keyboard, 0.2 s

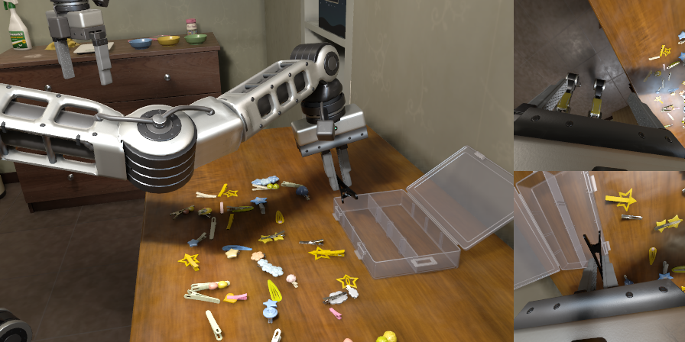R 125 361 708, 22 98 2, -97 22 -11, 12. L -345 198 895, 0 100 0, 82 0 -58, 110. Camera 1197, -2 43 90, 100 5 0

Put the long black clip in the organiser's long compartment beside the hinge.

R> d40 f2 s28 i1 l6 x3
